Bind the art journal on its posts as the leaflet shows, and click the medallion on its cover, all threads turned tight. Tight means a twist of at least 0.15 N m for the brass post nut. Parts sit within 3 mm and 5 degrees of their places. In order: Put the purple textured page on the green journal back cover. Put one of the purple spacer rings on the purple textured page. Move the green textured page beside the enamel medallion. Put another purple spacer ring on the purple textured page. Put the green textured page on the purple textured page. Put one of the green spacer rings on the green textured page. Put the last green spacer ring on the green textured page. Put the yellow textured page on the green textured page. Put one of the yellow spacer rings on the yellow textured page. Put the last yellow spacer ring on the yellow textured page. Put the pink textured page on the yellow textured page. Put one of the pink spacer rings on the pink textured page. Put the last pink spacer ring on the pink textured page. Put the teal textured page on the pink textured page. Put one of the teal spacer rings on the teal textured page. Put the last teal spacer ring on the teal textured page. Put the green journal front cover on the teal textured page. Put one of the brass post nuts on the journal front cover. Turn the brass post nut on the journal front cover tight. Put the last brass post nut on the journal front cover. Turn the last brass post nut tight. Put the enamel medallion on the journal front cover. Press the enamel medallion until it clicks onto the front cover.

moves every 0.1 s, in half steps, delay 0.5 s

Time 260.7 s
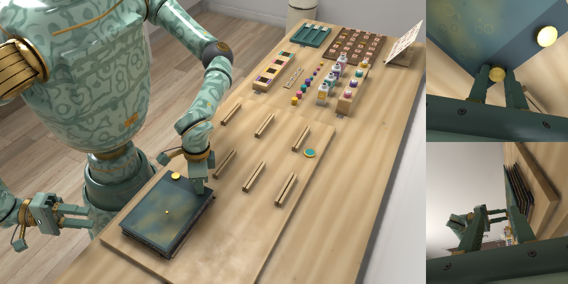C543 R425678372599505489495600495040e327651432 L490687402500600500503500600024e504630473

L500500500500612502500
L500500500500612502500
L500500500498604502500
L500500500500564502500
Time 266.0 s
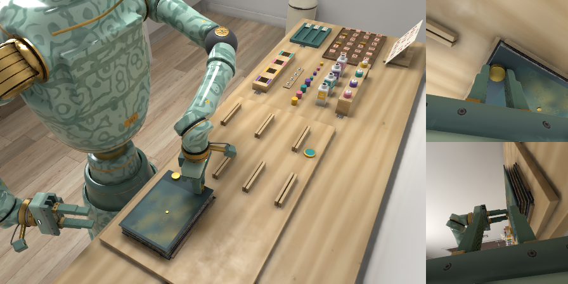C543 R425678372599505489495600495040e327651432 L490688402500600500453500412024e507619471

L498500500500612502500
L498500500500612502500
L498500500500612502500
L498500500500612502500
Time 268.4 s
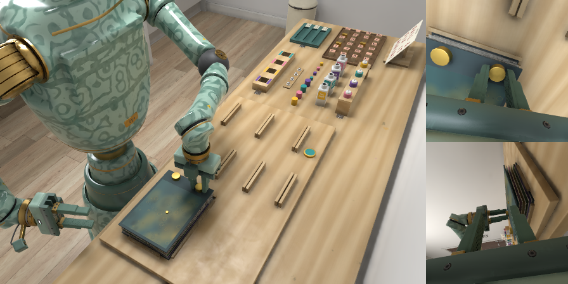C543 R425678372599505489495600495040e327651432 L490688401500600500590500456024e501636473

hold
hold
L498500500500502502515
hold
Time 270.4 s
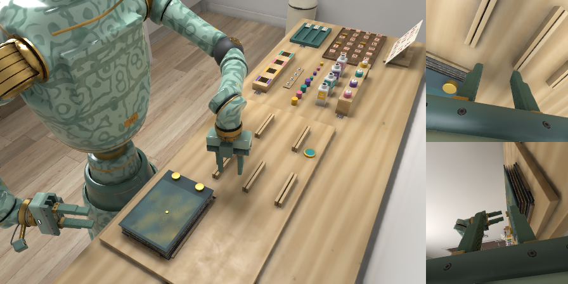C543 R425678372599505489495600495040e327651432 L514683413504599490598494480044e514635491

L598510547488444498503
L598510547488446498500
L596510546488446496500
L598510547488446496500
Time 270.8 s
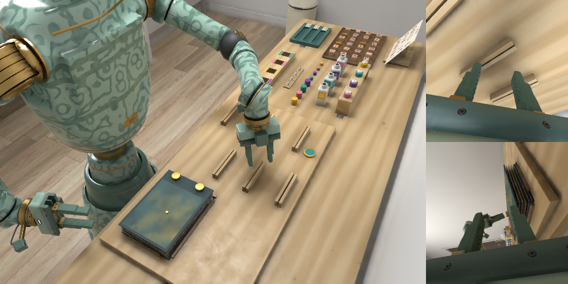C543 R425678372599505489495600495040e327651432 L536685423511598484597492523048e518636503

L590510543488450496500
L554504527492468497500
L517500509
hold
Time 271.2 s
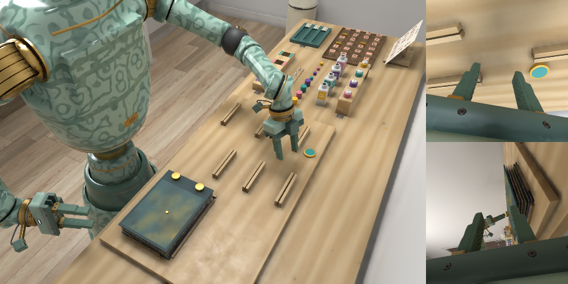C543 R425678372599505489495600495040e327651432 L558688433521596481579495562051e519636511

hold
hold
hold
L498500500
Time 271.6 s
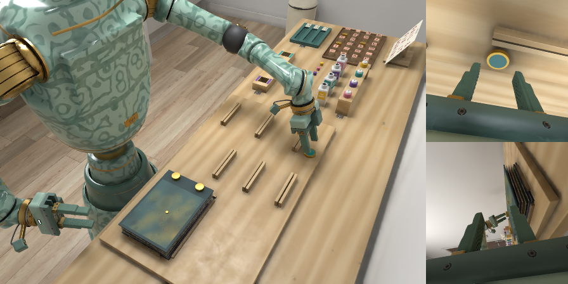C543 R425678372599505489495600495040e327651432 L576689442529594482552500585051e520636512

hold
L498500500
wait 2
L501524496
L501544494
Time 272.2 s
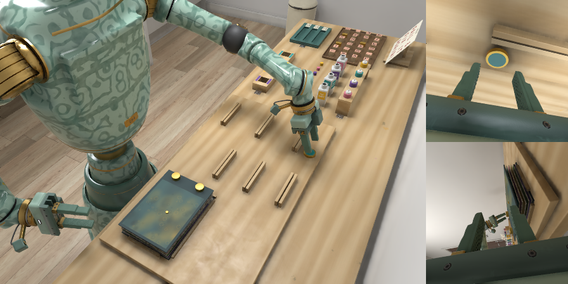C543 R425678372599505489495600495040e327651432 L576689442529594482552500585051e520636512

L501536496
L500516498
hold
hold
L500498500500500500481
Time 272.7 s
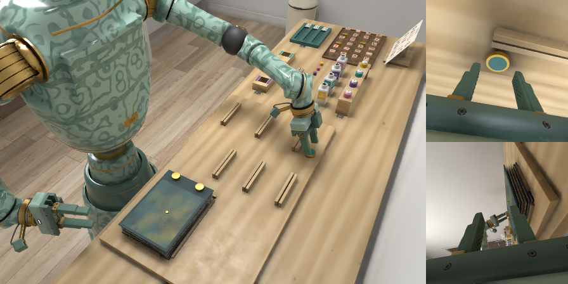C543 R425678372599505489495600495040e327651432 L576693441529594482552500585051e519637511

hold
hold
hold
hold
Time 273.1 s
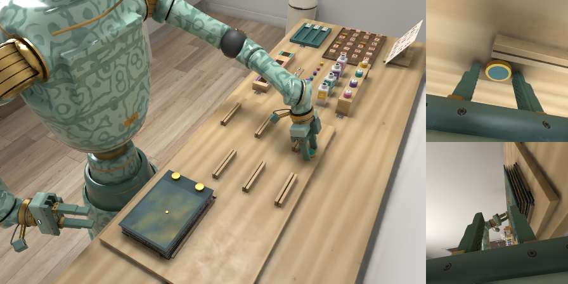C543 R425678372599505489495600495040e327651432 L576697441529594482553500585051e518638510

L500500502500500500493
L500500502500500500504
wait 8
L475464490500502500500
L449432477500506500500
L430430468500508500500
L417444460500508502500
L412456457500508502500
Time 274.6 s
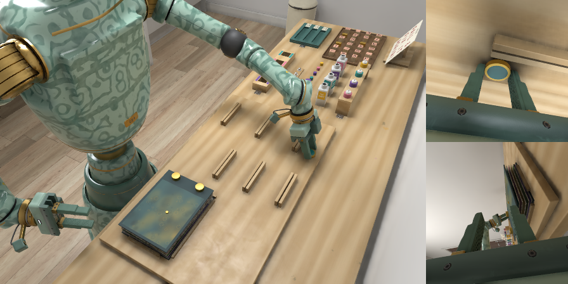C543 R425678372599505489495600495040e327651432 L576697441529594482553500585037e518638510

L408462456500508500500
L406470454500508500500
L404478454500510500500
L402488453500510502500
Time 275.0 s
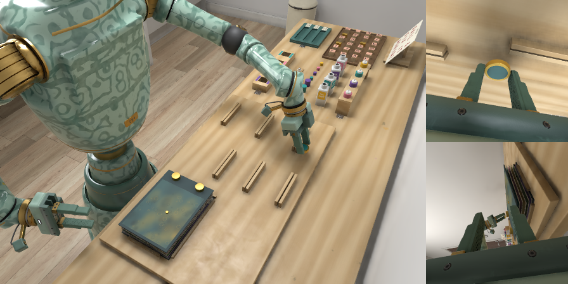C543 R425678372599505489495600495040e327651432 L564685436529594481556500583037e519636513

L400494453500508502500
L402496453500508500500
L402498453500508500500
L402498453500508500500
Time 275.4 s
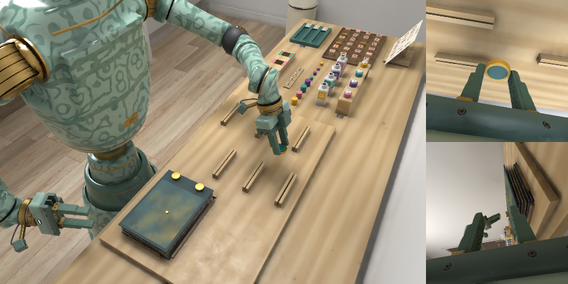C543 R425678372599505489495600495040e327651432 L544678426528594479561500579037e519636508

L402498455500508500500
L404500456500508500500
L404504456500508502500
L404508456500506502500
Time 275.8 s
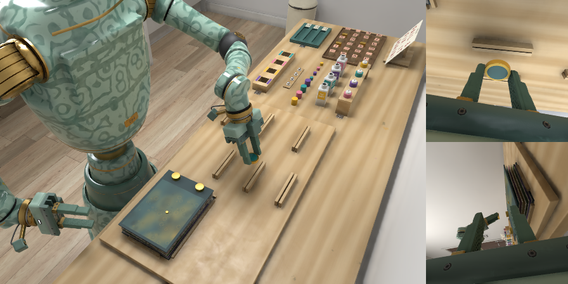C543 R425678372599505489495600495040e327651432 L525677416526594477566500576037e516637500

L404512456500504500500e449512441
L404516456
L406520458500502500500
L406522458
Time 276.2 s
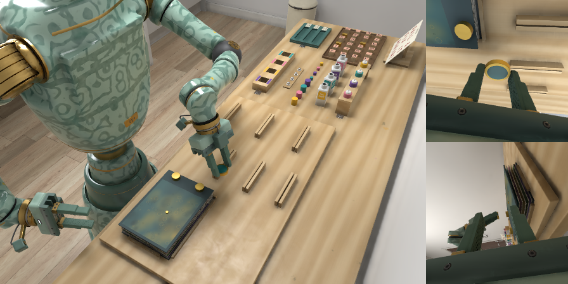C543 R425678372599505489495600495040e327651432 L503677406525594476570500571037e510638487

L413522461
L447512475
L483504493
hold
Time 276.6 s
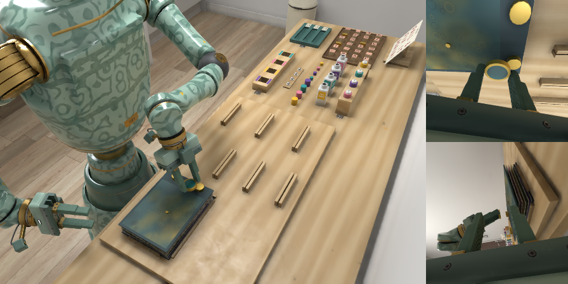C543 R425678372599505489495600495040e327651432 L482680396524594476572499569037e499640474

hold
hold
hold
L510502489
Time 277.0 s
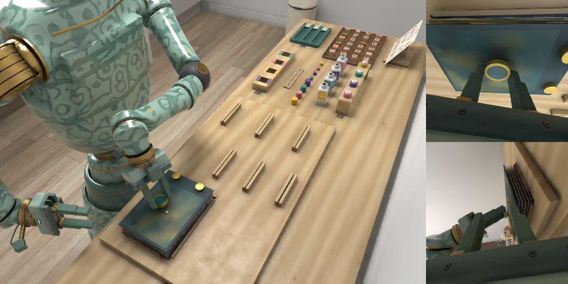C543 R425678372599505489495600495040e327651432 L465684388524594476573499569037e487640464

L518504479
L520506475
L520506477
L512504488
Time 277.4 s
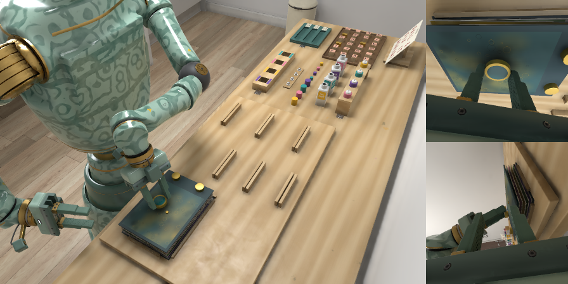C543 R425678372599505489495600495040e327651432 L465684388524594475573500569037e487640464

L503504496
L500506500
L500506502
L500506502
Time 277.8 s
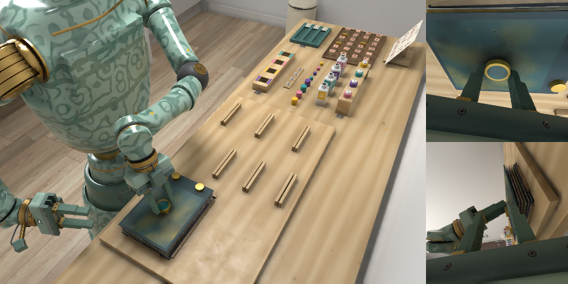C543 R425678372599505489495600495040e327651432 L468685384524594476573499569037e486639463

L500506502
hold
hold
L500504502500500500513
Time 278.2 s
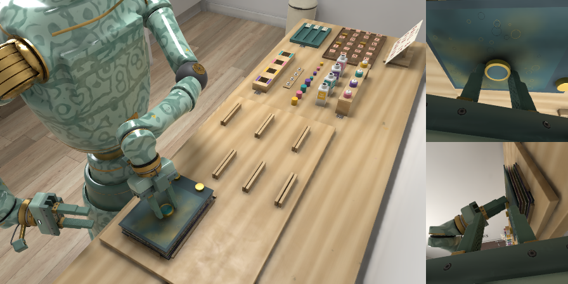C543 R425678372599505489495600495040e327651432 L470687382524594475573500569037e485639462

hold
hold
L500500500
L502490498507498507500
L507474493521498520500
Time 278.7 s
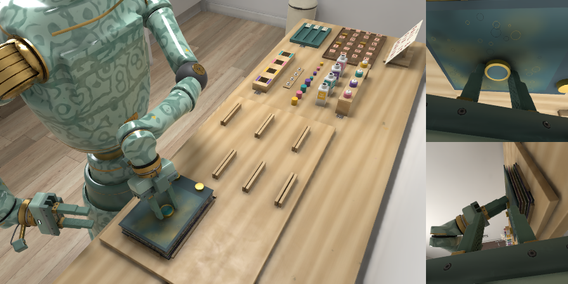C543 R425678372599505489495600495040e327651432 L470687382524594475573500569037e485639462

L505472493523500522500
L498484498512502512500
L500496502504502503460
L500498502500500500460
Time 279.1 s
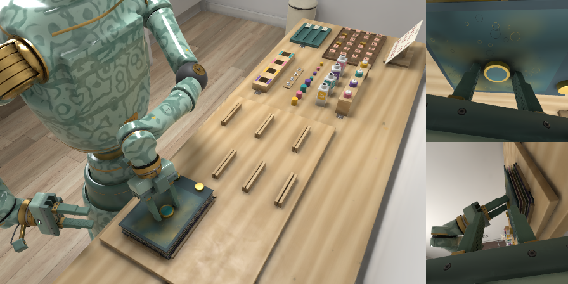C543 R425678372599505489495600495040e327651432 L470688382524594475573500569050e485640462

L500500500498500500460
L500500500500500500486
hold
L500498500
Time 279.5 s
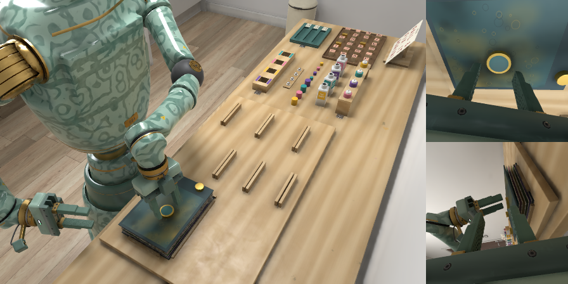C543 R425678372599505489495600495040e327651432 L471684381512599488573500569050e483634458

L500502500
L500510500
L500514500
L500512500
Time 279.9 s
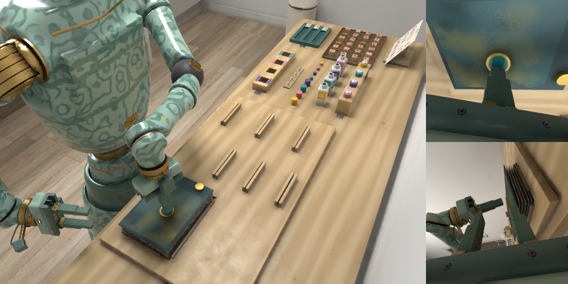C543 R425678372599505489495600495040e327651432 L471684381512599488573500569000e483634458

L500510502
L500512502
L500518502
L500522502
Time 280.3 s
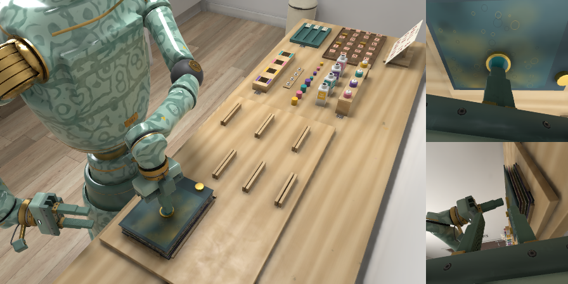C543 R425678372599505489495600495040e327651432 L471685381512599488573500569000e483635458

L500524502
hold
hold
L500524502
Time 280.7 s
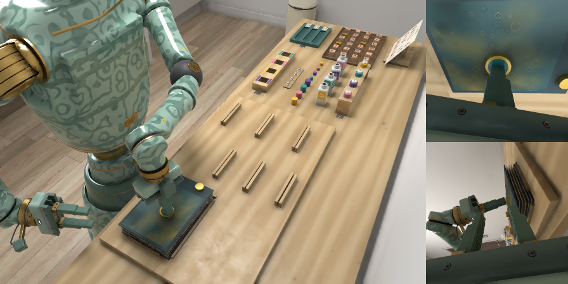C543 R425678372599505489495600495040e327651432 L471686381512598487573500569000e482635458

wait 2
L497508506
L493494507500500500540
L493492507500500500540
L497494506500500500538
hold
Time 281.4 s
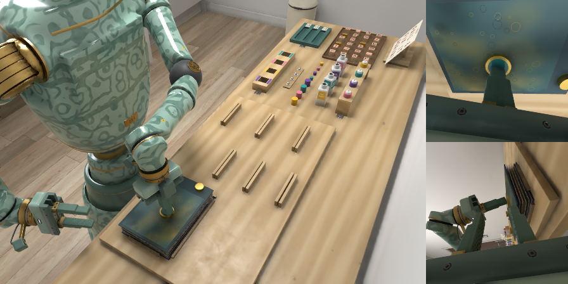C543 R425678373599505489495600495040e327652432 L471687381512598487573500569000e482635458

hold
L500508500
L500516502
L500512502
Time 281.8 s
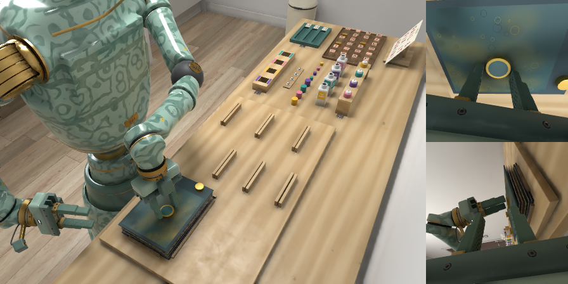C543 R425678372599505489495600495040e327651432 L470685382512598487573500569050e483636459

L500504500
hold
hold
L500498500500500500481
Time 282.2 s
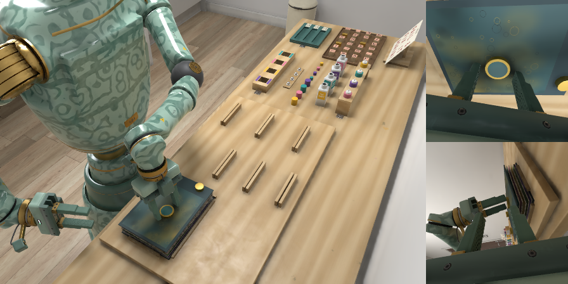C543 R425678372599505489495600495040e327651432 L470687382512598487573500569050e482636459

hold
hold
hold
hold
L500500502500500500493
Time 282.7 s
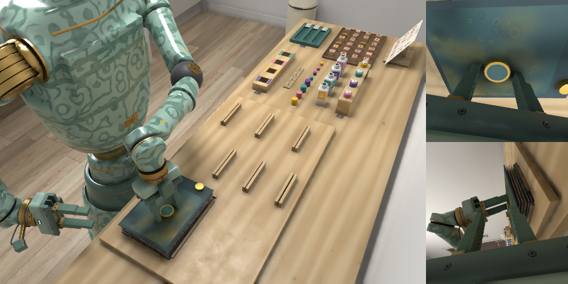C543 R425678372599505489495600495040e327651432 L470688382512598487573500569050e482637459

L500500502500500500504
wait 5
L500498500
L500496500
hold
hold
L498498502
L498500502
hold
L500500500500500500519
hold
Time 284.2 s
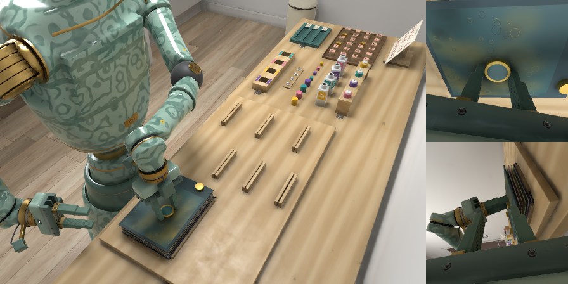C543 R425678372599505489495600495040e327651432 L470688382512598488573500569037e482637459

hold
hold
L500496502
L500482502
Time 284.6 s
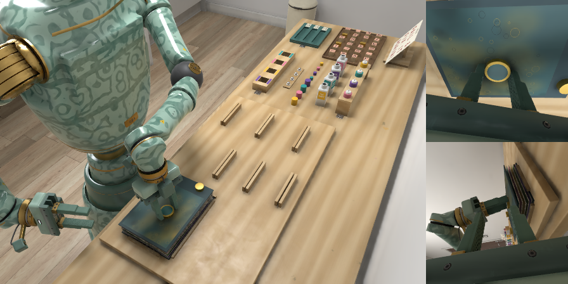C543 R425678372599505489495600495040e327651432 L470688382512598487573500569038e482637459

L499464504500500500504
L499446516
L501436533500500500507
L500436549
L499440557500500500505
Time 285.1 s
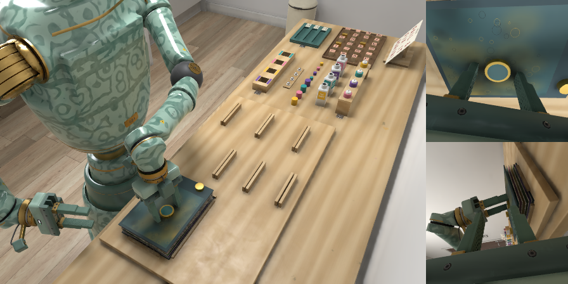C543 R425678372599505489495600495040e327651432 L470688382512598487573500569056e482637459

L498444561
L498450561
L498470538
L500490514
